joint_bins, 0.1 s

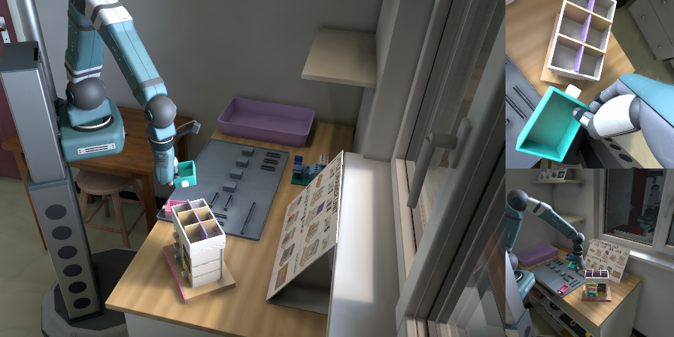R joints 67 16 119 50 49, 239 -334 237, 24 60 -76, -38 -67 -64, 0, tips 34 52 118, 21 49 122, 6 41 64. Torso joints 656. Base. Camera 49 -1319 948, 34 75 -56, 92 -38 5

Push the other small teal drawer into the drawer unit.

132 130 123 133 139 0 128 128 128 128 128 128 128 128 128 128 128 128 128
